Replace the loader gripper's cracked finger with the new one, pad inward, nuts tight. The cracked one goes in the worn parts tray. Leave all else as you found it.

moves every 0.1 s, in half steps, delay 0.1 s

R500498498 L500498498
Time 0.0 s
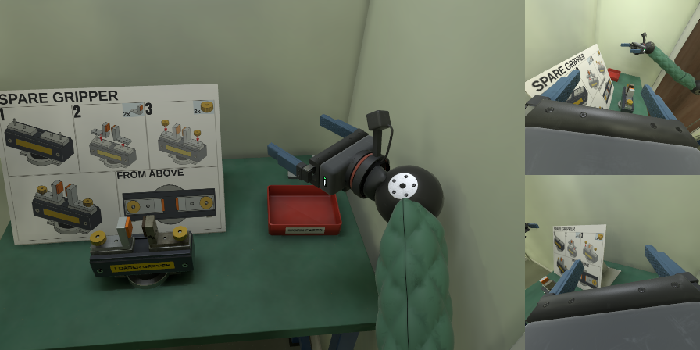C541 R516600393436507577576495564110e535639233 L388592385597507523523504403110e341641258

L502496498
L508494501504502502500
L520492503510502507500
L534490508515504511500e488494531
L549486511521506515500e481490543
L561482516527508522500e478486555
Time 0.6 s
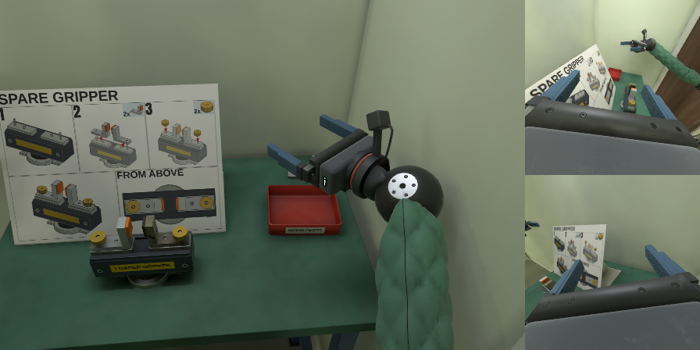C541 R516601393436507577576495564110e536639233 L392591386597510522521511403110e340641261

L571480517532510526500e478484563
L577480513536512528500e475480569
L587480512544516531500e471476576
L590482508550518533500e469470580
L592486504554520536500e464466584
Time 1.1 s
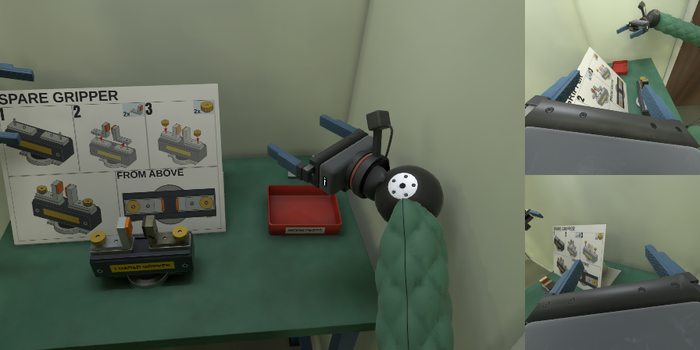C541 R516601393436507577576495564110e536639233 L411587391595526517505543410110e333636276

L590488500558520538500e464460586
L586492496561524540500e462454588
L579498493563526540500e460450586
L573502489567528541500e458446585
L565508484567530541500e458442581
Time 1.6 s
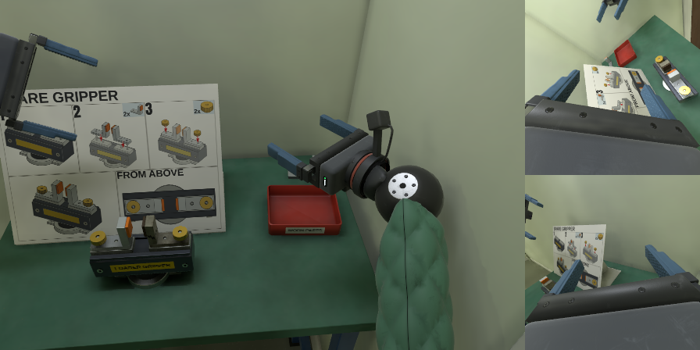C541 R516601393436507577576495564110e535639233 L437586392584551520463579452110e320623301

L553512484565532540500e459438575
L541516481565532540500e459436569
L531520480563532540500e460436563
L521522481560534538500e462436558
L513522481556534538500e462436552
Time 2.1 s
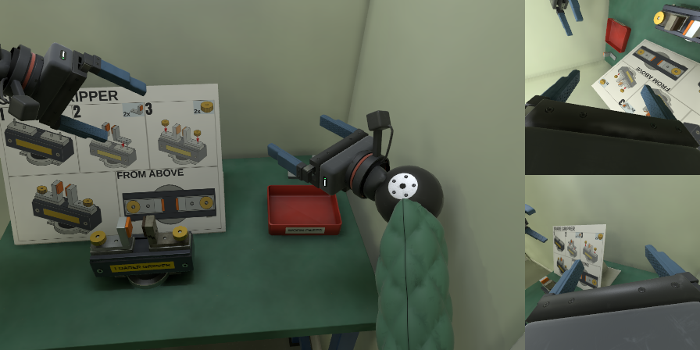C541 R516601393436507577576495564110e536640233 L448590388571564531431572509110e311610315

L507524482552532536500e465438546
L501522482548530533500e467440540
L495520484542528529500e468446532
L491520483536524526500e472452526
L491518485530522524500e476458522
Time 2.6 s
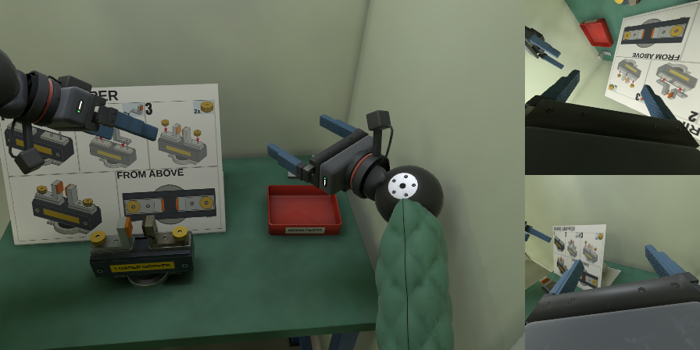C541 R516601393436507577576495564110e536639233 L450597384561567543424534555110e301595325

L491514487525518520500e481464517
L493510489521516515500e485470513
L492506493515512511500e489478511
L494504494508508507500e495486508
L498500496504502504500
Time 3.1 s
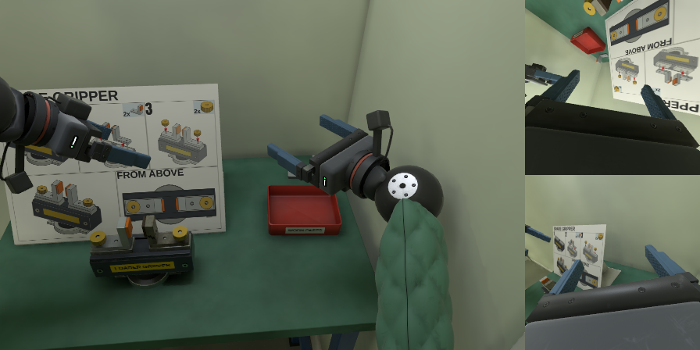C541 R516601393436507577576495564110e535639233 L448601382557566549430507571110e296586329

hold
L500498496500500500500
hold
hold
R499500488 L502498498504504504500
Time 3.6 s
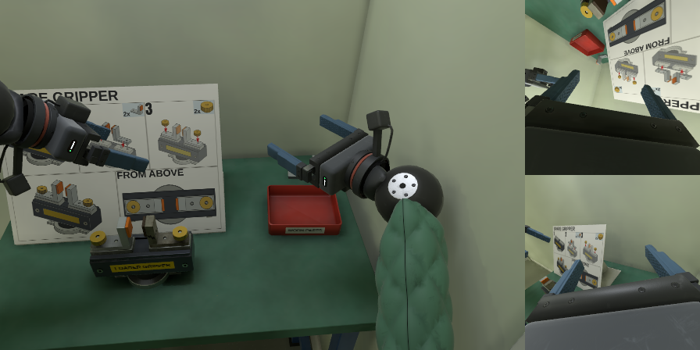C541 R516601393436507576576495564110e536639233 L447601381556566549431505572110e295585329

R498504474 L506500496507512511493
R497512456 L511502493513522521500
R494518441 L513504491516530529486
R493522429 L517504491524542538500
R493522425 L519508489527552544493
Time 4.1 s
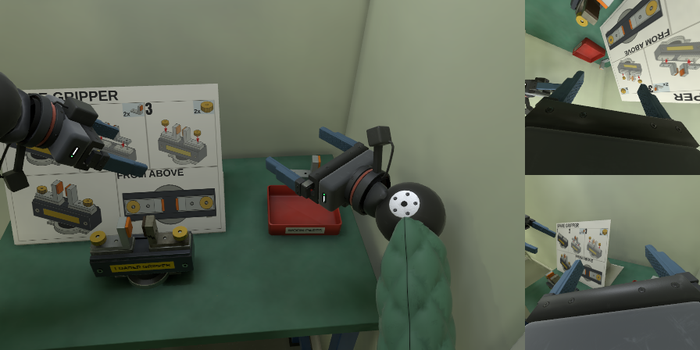C541 R515603385436507577576495564110e534640224 L449602381554570547443490581096e297581334

R493524423 L521510487529560548500
R493526423 L521510485529564550493e535432571
R493524425 L521508485525566550500e538432569
R491524423 L521508487523568548492e544436563
R491522429 L521510487523568546500e544438559
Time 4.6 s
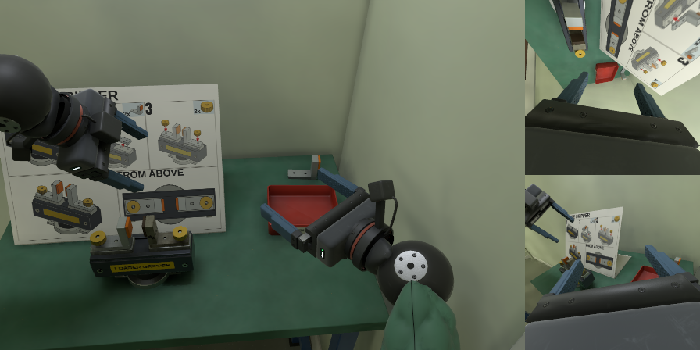C541 R513611364436507577577495564110e528638198 L455605378544581538511453588074e307563353

R492518437 L519508485521570544493e546438555
R495514452 L521508487519574543500
R496510468 L521508487517574541493
R497506482 L521508487515576539500
R499500492 L519508485514576537493
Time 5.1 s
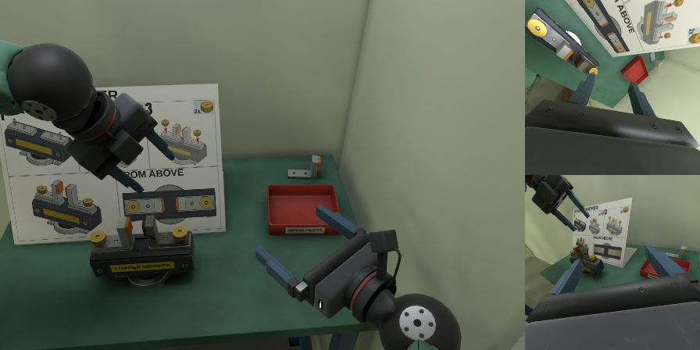C541 R512615351436507577577495564110e525635187 L460608375534589530572455554060e317550364

L519508485512578535500
L519508485510580533495
L517510487506580530500
L513512487506582530500
L509516489504580528500e556452526
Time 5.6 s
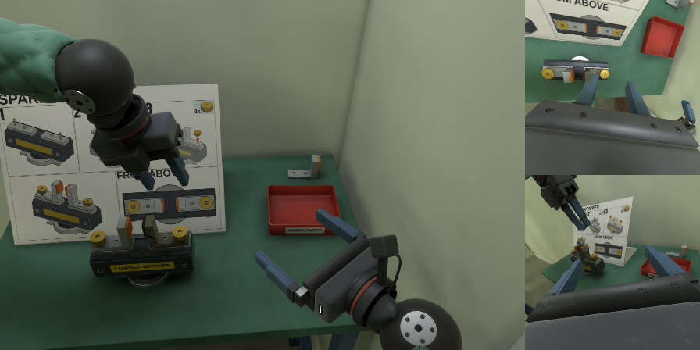C541 R512615351436507577576495564110e524635186 L466612372521596518596483479048e333533375

L507520490502582526497e553454524
Re497506512 L503524492498584524500
L500528494497582522500
L496528494495578520500
L494528496495570516500
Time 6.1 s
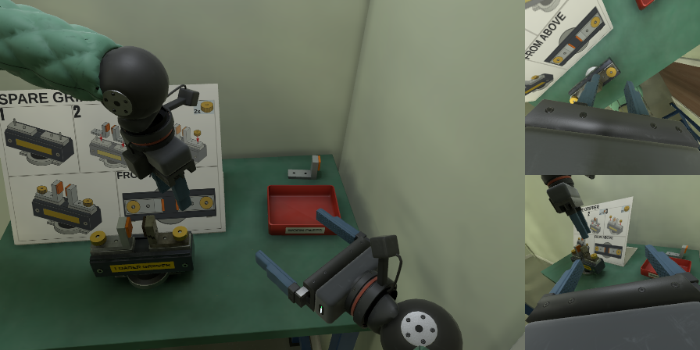C541 R512615351436507576576495564110e524635186 L467618370509599508564500423045e343525379

L494522496495560512500
L494518496495550510500
L496512496495536508500
L498508498496524504500
L498502498498512502500
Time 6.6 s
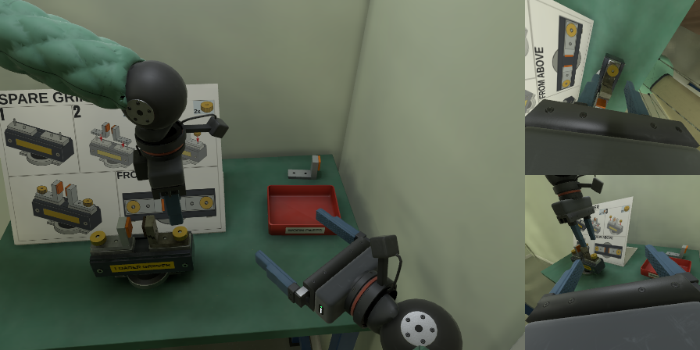C541 R512615351436507576576495564110e524635186 L467624370501600501519501402045e350523381

hold
hold
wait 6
R496496496 L496496496
R496494496 L494494496
hold
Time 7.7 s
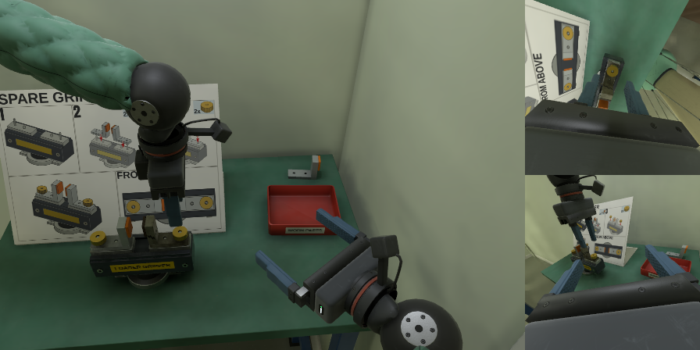C541 R512615350436507576576495564110e524635186 L467625369500600500514500401045e350523381

R496496498
hold
hold
L498510498500500500496
R498498498 L498524498500500500491
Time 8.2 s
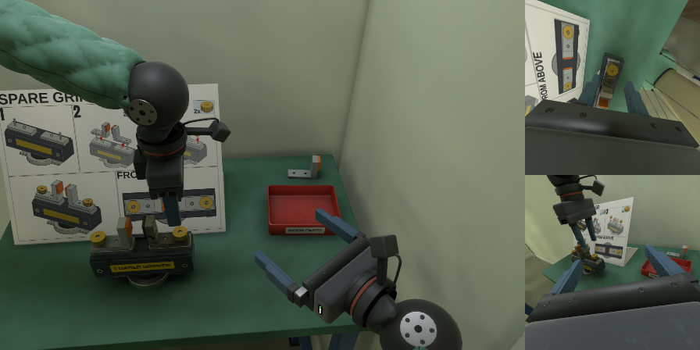C541 R512615350436507576576495564110e523635186 L466625369500600500514500401045e350522381

L498538500
L498546500500498498500
L498548498
L498542498e512524499
L496532498
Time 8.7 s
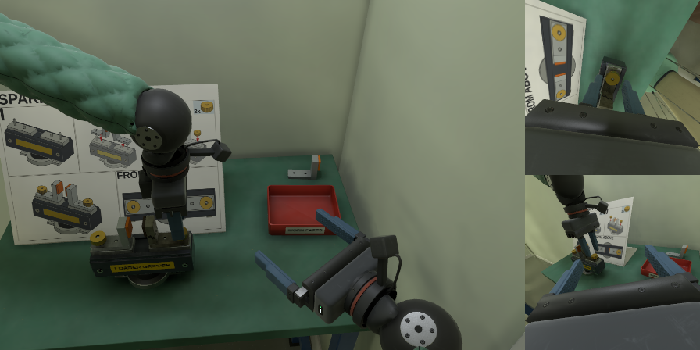C541 R512615350436507576576495564110e523635186 L466636370500600500514500401036e351529380

L498520498
hold
L498500498
hold
L498498498500500500464
hold
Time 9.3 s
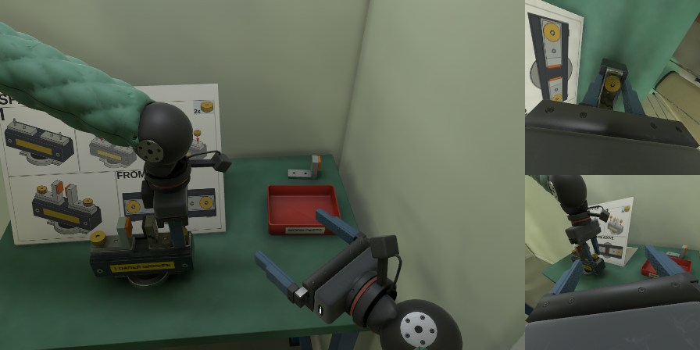C541 R512615350436507576576495564110e524636186 L466640369500600500514500401036e353531380

hold
hold
hold
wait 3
L498496498500454500500
L498496498500408500500
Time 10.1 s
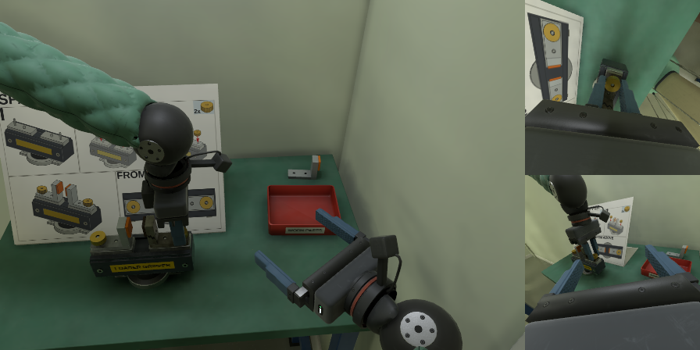C541 R512615350436507576576495564110e524636186 L466640370500600500518500402025e353531380

L498496498500388500500
L496496500500384500500
L496496500500384500500e487538489
L496496500500388500500
L496496500500388500500
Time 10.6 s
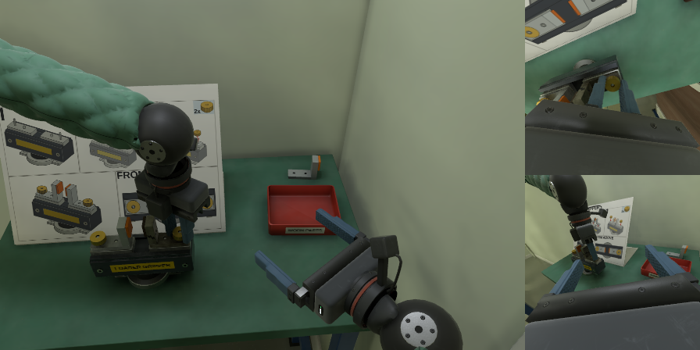C541 R512615350436507576576495564110e524636186 L467640369500600500592500462025e349541378

L496496500502384500500
L496496500500386500500
L496496500500384500500e491544483
L496496500500384500500
L494496500500386500500
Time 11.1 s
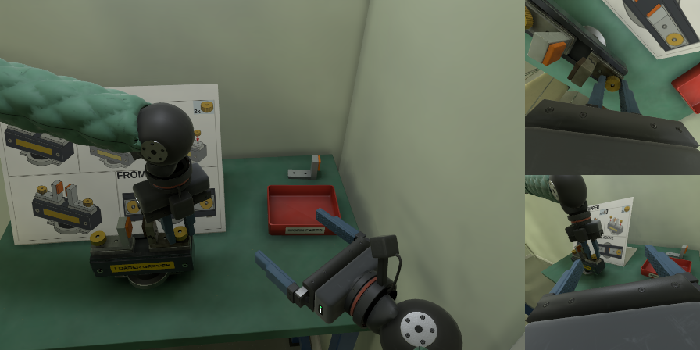C541 R512615350436507576576495564110e524635186 L467640369500600500580500560025e345553374

L494496500500384500500e493544482
L494496500500384502500
L494496498500386502500
L494496498500384500500
L494496498500386500500e498548476
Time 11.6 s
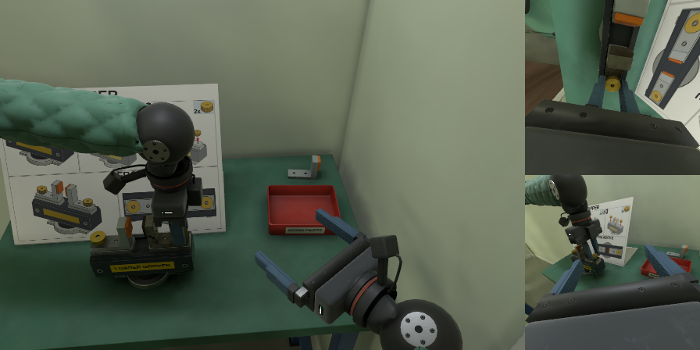C541 R512615350436507576576496564110e523635186 L467640370500600500488500599025e342564368

L494496498500386500500
L494496498500386500500
L494496496498386500500e502550472
L494496496498386500500
L494496496498386500500
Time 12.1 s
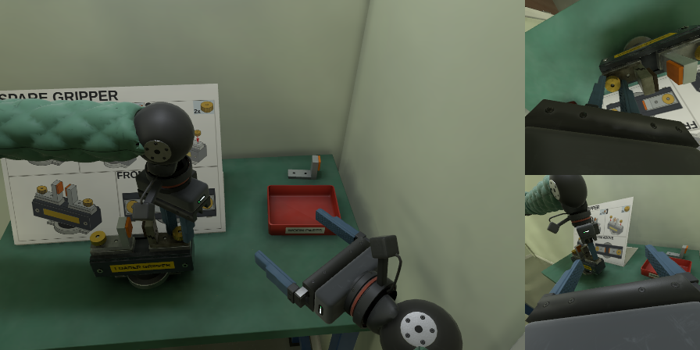C541 R512615350436507576576496564110e523635186 L467640370500600500408500540025e341577361

L494496496500386500500e506554466
L496496496500386500500
L496496496500384500500
L496496496500386500500e513556459
L496496496500386500500
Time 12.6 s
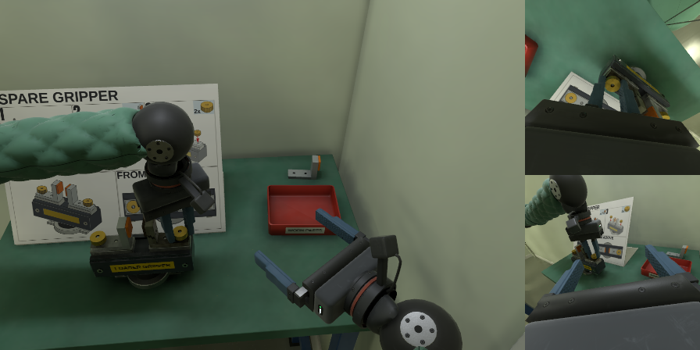C541 R512615350436507576576495564110e523635186 L466640370500600500425500434025e343595349

L496496496500392500500
L496496496500432498500e512534473
hold
L496496498500496500500
hold
